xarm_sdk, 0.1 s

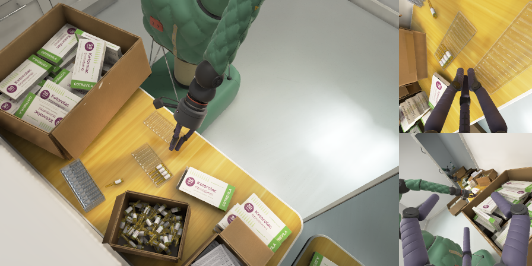R 466 -99 317, 24 97 -7, 97 -24 -3, 102. L 537 376 29, 60 4 -80, -39 -86 -34, 10. Camera 830 632 884, -39 -24 -89, -64 76 8
right.set_servo_cartesian([466.1, -99.2, 317.3, -154.6, -85.5, 50.8])
right.set_gripper_position(849)
left.set_servo_cartesian([536.9, 375.8, 28.9, -157.1, -29.6, -36.4])
left.set_gripper_position(83)

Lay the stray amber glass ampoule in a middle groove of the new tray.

right.set_servo_cartesian([466.0, -99.3, 317.4, -155.3, -85.5, 51.5])
right.set_gripper_position(850)
left.set_servo_cartesian([546.1, 374.4, 42.1, -157.1, -29.5, -36.4])
